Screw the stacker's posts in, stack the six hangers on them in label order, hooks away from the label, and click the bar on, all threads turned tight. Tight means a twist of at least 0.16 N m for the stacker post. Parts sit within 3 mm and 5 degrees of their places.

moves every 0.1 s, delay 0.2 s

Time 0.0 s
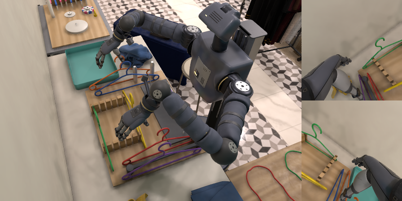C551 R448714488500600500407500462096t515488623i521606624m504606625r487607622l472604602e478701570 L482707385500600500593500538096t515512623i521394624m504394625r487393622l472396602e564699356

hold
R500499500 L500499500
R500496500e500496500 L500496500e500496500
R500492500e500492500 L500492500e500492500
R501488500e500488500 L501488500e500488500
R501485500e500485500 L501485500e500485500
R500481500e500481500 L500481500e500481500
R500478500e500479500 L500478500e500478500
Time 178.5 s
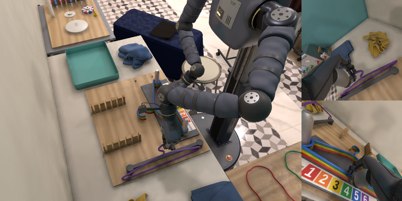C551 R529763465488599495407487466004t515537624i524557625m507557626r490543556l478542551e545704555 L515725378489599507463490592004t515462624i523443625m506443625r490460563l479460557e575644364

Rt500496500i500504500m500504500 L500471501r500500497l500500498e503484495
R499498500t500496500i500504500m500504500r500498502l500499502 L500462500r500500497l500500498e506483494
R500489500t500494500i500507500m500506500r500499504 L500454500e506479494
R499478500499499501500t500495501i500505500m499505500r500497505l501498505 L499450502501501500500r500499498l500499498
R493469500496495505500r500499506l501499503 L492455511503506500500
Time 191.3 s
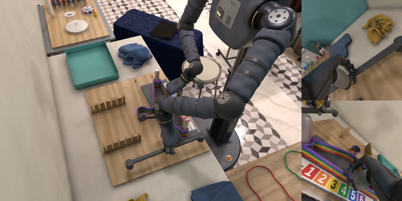C551 R528759465493600499407493463020t515529624i524564625m506565626r490540565l478540559e547705556 L518751388500600500462500593013t515467623i524439625m506439625r490458556l478458551e564659376

R487454515501498498500t500491500i499509500m500508499 L486452505500506500500e496477494
R478460526501497497500m500508500 L474463509500512500500e488481502
R470468533501496497500i500505500 L466476515500517499500
R466473537502496496500e473476536 L465486519499519500500
R465476538502496496500e473473537 L472492521499520500500
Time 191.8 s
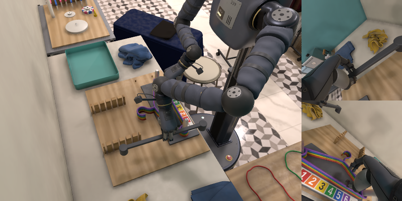C551 R523738471495600500408495461034t515522624i523571625m506572625r490540566l479540559e540701562 L512725390500600500470499596013t515467623i524439625m506439625r490458556l478458551e564646371

R468476536502496496500e476470537 L481495523500520500500
R473479530502496497500 L491496527501520500500
R477482526501497498500 L497498530500519501500
R477483526501497497500 L501499531500519501500
R473481529501497497500 L503500532500520500500e494498505
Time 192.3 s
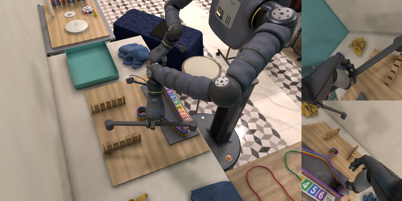C551 R506725490502600503411503454038t515520624i524573625m506573625r490540566l479540559e528687581 L499720402501600500506500600013t515467623i524439625m506439625r490458556l478458551e556643376

R469478533502496497500 L503500532500520500500e493497506
R467476536502496496500 L503500533500520500500e492497507
R467476536502496496500 L504499533501520500500e492498508
R470478534501496496500 L505500533501519500500e492498508
R477482527501497497500 L507500533500519500500
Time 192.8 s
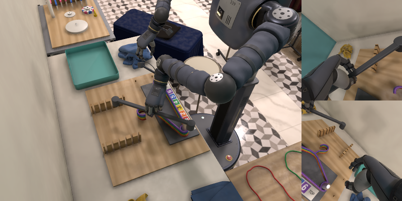C551 R493715504506600505414508449038t515520624i524573625m506573625r490540566l479540559e522668596 L500720417500600500538500592013t515467623i524439625m506439625r490458556l478458551e552642380

R484487518501498498500 L509502534500520500500t500484494r500499500
R491493509 L513503536501520500500
L517505538501519500500e491504512
L524507540500519500500e489506516
L530509541500518500500e489509518
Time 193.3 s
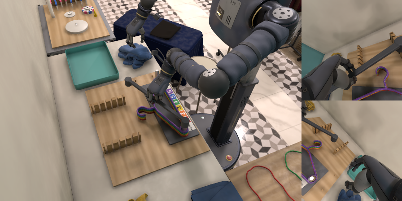C551 R480705518511599508418514444038t515520624i524573625m506573625r490540566l479540559e522654605 L504721437500600500571500570013t514467623i523439625m506439625r490457556l478458551e548642384

L533510539500517500500e490513520
L533511536500515500500
L527509528501511500500e498520514
L519506519501507500500e503521508
L510503509500504500500e504514503
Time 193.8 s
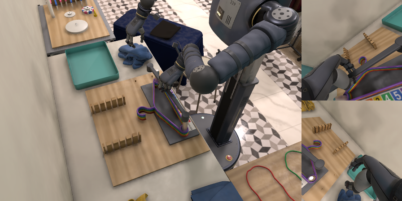C551 R480706518511599508418514445038t515520624i524573625m506573625r490540566l479540559e522654605 L519726458500600500590500544013t514467623i523439625m506439625r490457556l478458551e542648394

hold
L500499500
hold
hold
hold
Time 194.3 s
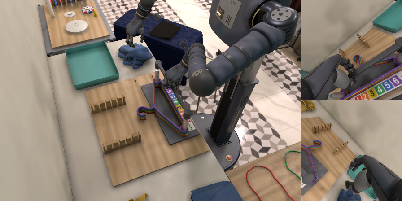C551 R480705518511599508418514445038t515520624i524573625m506573625r490540566l479540559e522654605 L524727463500600500593500537013t514467623i523439625m506439625r490457556l478458551e543654396

hold
R501501499
hold
L500500500
hold
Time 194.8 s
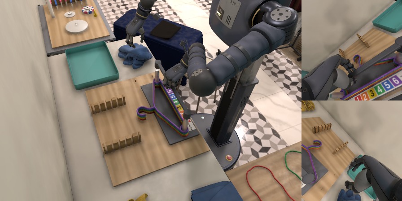C551 R480705518511599508418514445038t515520624i524573625m506573625r490540566l479540559e522654605 L524727463500600500593500538013t514467623i523439625m506439625r490457556l478458551e543654396

hold
Rt500505500i500496500m500495500 L500506500
L499513500500499499500e506514500
Rt500505500i500496500m500495500 L499516500e510520499
R500499500t500504500i500496500m500495500 L500515500t502484495i499507498e509517500
Rt500504500i500496500m500495500 L500514500
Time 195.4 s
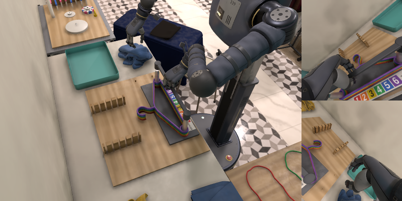C551 R480706518511599508418514445031t515524624i524570625m506570625r490540566l479540559e522655604 L524730463501600500592500538013t514467623i523439625m506439625r490457556l478458551e544656396

Rt500504500i500496500m500495500 L501513500
Rt500504500i500496500m500495500 L500512500
Rt499504500i500496500m500495500 L500511500t501488496i499505498m500507497
Rt499504500i500496500m500495500 Lt500496499i500502500m500503499
Rt500504500i500496500m500494500 Lt500501500i500499500m500499500
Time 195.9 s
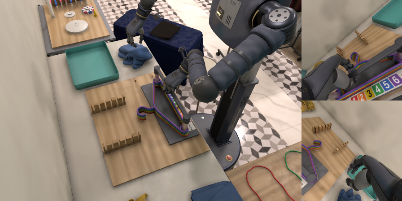C551 R480706518511599508418514445019t516530624i524564625m506563626r490540566l479540559e522654605 L524738463501600500592499538013t514467623i524439625m506439625r490457556l478458551e547663397

Rt500504500i500495500m500494500 L500500500t500502500i500497500m500498500
Rt500504500i500495500m500494500 Lt500503500i500496500m500497500
Rt500505500i500495500m500495500 Lt500503500i500495500m500496500
Rt500505500i500495500 Lt500505500i500496500m500494500r500502504l500502504
Rt500505500i500495500 Lt501504500i500497500r500501504l500501503
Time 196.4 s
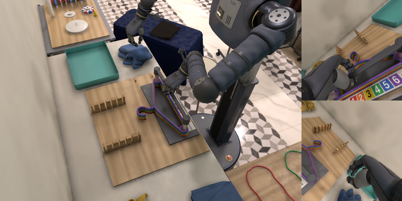C551 R480706518511599508418514445006t515535624i524558625m506555626r490540566l479540559e522654605 L524739463501600500592499538017t514470624i523437625m506437625r490457556l478458551e548663397

Rt500505500i500496500 Lr500502507l501502505
Rt500505498i499497499m500497498 Ll500500503
Rt501512495i498494497m500494496r500500498l500500498 Li500499500r500501505l500500503
Rt501512495r500500497 Lr500500502l500500502
Rt500503499i500499499m500498499l501500497 Lr500500502
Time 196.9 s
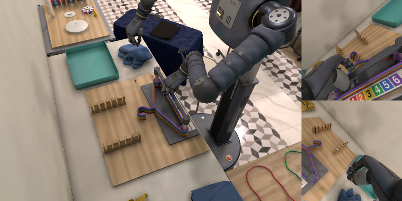C551 R480706518511599508418514445000t515541625i524552626m506551626r490540566l479540559e522654605 L524739463501600500592499538028t515475624i524432625m506431625r490460563l478460556e548663397

Ri500499500r500500497 Ll501501502
Rr500500497l500500498 L501499500
Rr500501498 L501491500t500501500
Rl500501499 L500482499t500498500i500503500m500504500e496490497
L501474497t500497500e495484493
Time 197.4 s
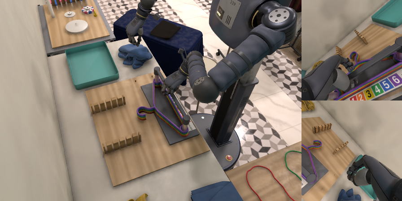C551 R480706518511599508418514445000t515542624i523552625m507550625r490540562l479540556e522654605 L524739463501600500592499538029t515475624i524431625m506431625r490460566l479461559e548663397

L503470492501501499500i500503500m500504500
L507469480502502496500t500497500i500503500m500504500
R501501499m499499499 L511472469503504495500i500503500m500504500
R506507494500501500500 L514477464503505496500t500498500i500503500m500504500e525469457
R512515488500502501500 L514483464503505497500t500497500i500503500m500504500e529471460
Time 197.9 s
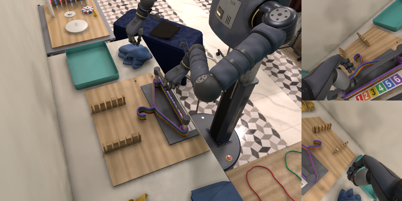C551 R480706518511599508418514445000t515542624i523552625m507550625r490541561l479541555e522654605 L525726459503600501593497537022t515472624i524435625m506436625r490460566l479461559e548655390

R520525482500502502500m500498499 L512491467502504498500i500503500m500504500e531478465
R527531479500502503500 L512498470502504499500t500497500i500503500m500505500e533484471
R533533478499501504500 L513506467500505500500t500497500i500504500m500505500
R536532480498500504500 L515514462499506502500m500505500
R535526486497499503500 L517520461498506503500t500497500i500504500m500505500e555505475
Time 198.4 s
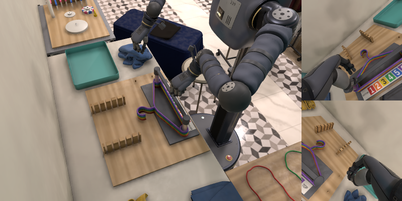C551 R488715512509599507416512447000t515542624i523552625m506550625r490541561l479541555e523664600 L533719442508600506595491529012t515468624i524439625m506442625r490460566l479461559e564642370

R530519491497498503500 L517523465498506503500i500504500m500504500e556511481
R525514496498498502500 L513520473498505502500t500497500i500504500e545511489
R520511499498498501500 L507514482498503502500t499497500i500504500
R511507501 L503507492t499497500i500504500
R503503501499499500500 L500502498t500497500
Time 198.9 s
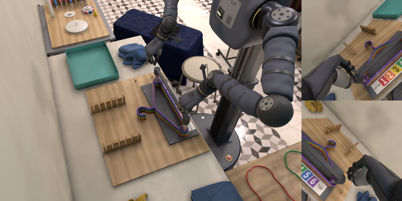C551 R504728505503600503417505445000t515542624i523552625m506550625r490541561l479541555e531674598 L541728423505600502598495519002t516464624i524445625m506449625r490460566l479461559e590644359

R499500500 Lt500497500i500502500
Lt500497500
Lt500497500i500501500
Lt500499500
R500504501 L500503500t501494498i499504499m500504498r500500499
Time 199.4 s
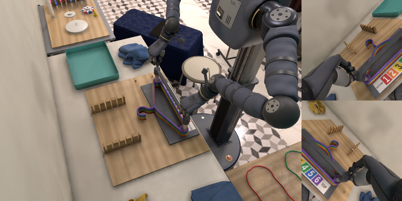C551 R507730505503600502417503444000t515542624i523552625m506550625r490541561l479541555e533674599 L541730421504600501598496518000t515460624i524449625m506449625r490460566l479461559e593644358

R499510501 L500509500t501487495i498507497m500507496r500500497l500500498
R500512500 L500512501t502481492i497510496m499509495
R501510500 L500511501t501490497i498505498m499505498r500500497l501499497
R500508500 L500508500t500499500i500501500m500501500r500500497l501499497
R500507500 L500507500r500500497
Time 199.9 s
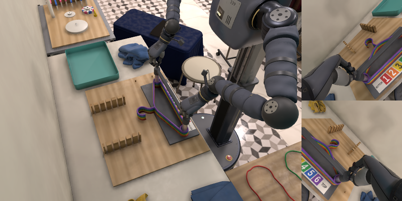C551 R507733505503600502417503444000t515542624i523552625m506550625r490541561l479541555e534675599 L541733421504600501598496518000t515457623i524451625m506451624r490460564l479461558e593646359

R500507500 L500507500m500500499l500500498
R501508501 L501508500t500497499r499499499
R501509501t501507498i500498499m500497499 L501509500t501490496i499504498m499504498
Rt502514495i499494498m500493497 Lt502483493i498507497m499508496r500499499l500499499
Rt502519492i498492496m499491495r499501498l500500498 L501508500499500499500t503481492i497508496m500508496r500499498l500499498
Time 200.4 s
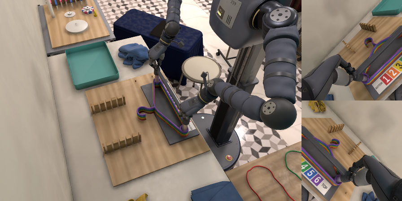C551 R507735505502600501417502444000t515542624i523551625m506550625r490541561l479541555e535676598 L541735421503600501598497518000t515459624i524451625m506450625r490460560l479460554e592648359

Rt502519492r499500497
Rm499492496r500501497 Lt503482493r500499498l500499498
Ri498492497r500501498l500501498 Lr500499498
R501503501 L502503498m498507496
R501495501r500501498 L501495498
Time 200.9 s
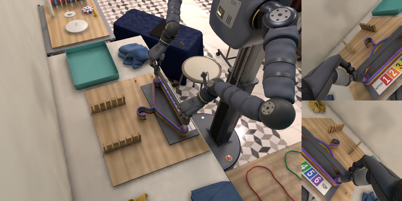C551 R507736505502600501417502444000t515544623i523550624m506549624r490541558l478541553e535676598 L541736421502600500598498518000t515457623i523452624m507452624r490458558l478459552e592648360

R498484502t501513495i498495498m499496497r500501500 L500484496500500499500t502487494i499505497m499504497e503487496
R493473503t500496499i500508500m500510500r500498502l501498502 L498473493t501504500i501492501m500490501r500501504l500501501
R486469508t500477501i501521501m501523501r500498506l501498507 L496469485t500523501i502476501m500478501l500501504
R477470513t499470501i501523501m501525501l500499505 L492470474t500529502i501474501m501474501r500502508l501502505
R468472516i500521500m500521500l500499503 L488472466i500479500m500479501l500501504
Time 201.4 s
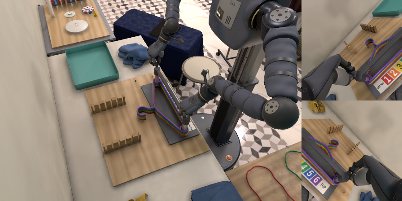C551 R506730505503600502417503444000t516544623i523552625m506551624r490542557l478541552e533674599 L540730420503600500598497518000t515456623i523448625m506449624r490458557l478458552e594644358

R464473518m499511500r500500502l500500502 L486473462t500512500m500489500r500501505
R464474518t500496500r500500502 L486474462l500500502
R467475517r500500502 L488475464
R473479514r500500502l500500501 L491479471
R480484511r500500502 L493484478l500500501
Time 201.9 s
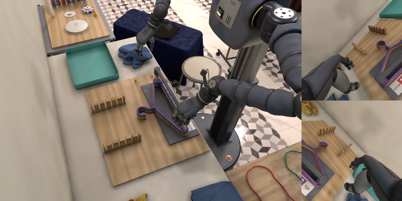C551 R490715514503600502417503444050t515514624i524579625m506579625r490541563l478539558e527658606 L535715402504600500598496518049t515485625i524421626m506421625r490460566l478460557e609631355

R487491507 L495491487
L498497494
R499500500 Ll501501501
L500500500
hold
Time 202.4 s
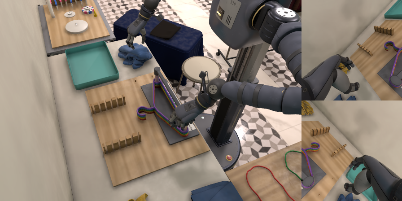C551 R480707519503600502417503444050t515514624i524579625m506579625r490541566l478539559e525651608 L532707392503600501598496518050t515486624i524421626m506421625r490460566l478460559e616627355

hold
hold
hold
hold
hold
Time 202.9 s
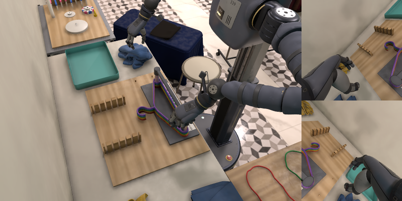C551 R480707518503600502417503444050t515514624i524579625m506579625r490541566l478539559e525651608 L532707392503600500598497518050t515486624i524421626m506421625r490460566l479461559e616627355

hold
hold
hold
hold
hold
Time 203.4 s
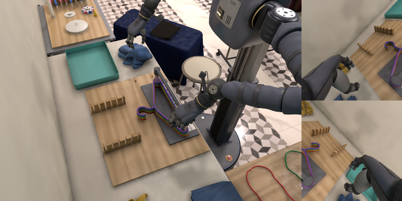C551 R480708518503600502417503444050t515514624i524579625m506579625r490541566l478539559e525651608 L531707392503600500598497518050t515486624i524421626m506421625r490460566l479461559e616627355

done
